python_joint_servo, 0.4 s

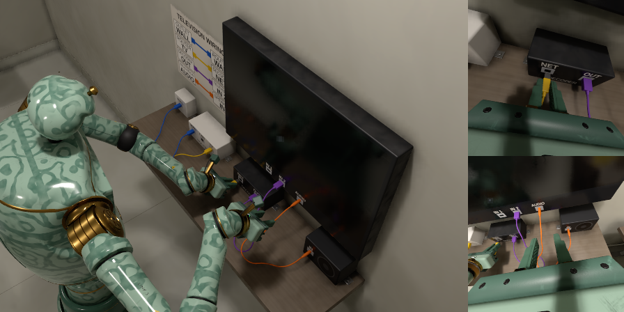R joints 34 77 -29 133 65 -67 -116, 491 -315 1047, 76 15 -64, 20 -98 0, 31. L joints 50 2 -76 84 25 -103 -67, 541 -26 856, 76 10 -64, 12 -99 0, 14. Torso joints 336. Base. Camera 55 -926 2169, 32 58 -75, 87 -50 -1
right.servo_j([0.586, 1.348, -0.510, 2.328, 1.133, -1.177, -2.020])
right.gripper.move(0.031)
left.servo_j([0.877, 0.043, -1.322, 1.466, 0.436, -1.798, -1.161])
left.gripper.move(0.014)
torso.move(0.336)
base.move(0.000, 0.000, 0.000)

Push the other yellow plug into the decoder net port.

right.servo_j([0.587, 1.347, -0.510, 2.328, 1.133, -1.178, -2.021])
left.servo_j([0.902, 0.035, -1.320, 1.415, 0.438, -1.755, -1.177])
left.gripper.move(0.000)
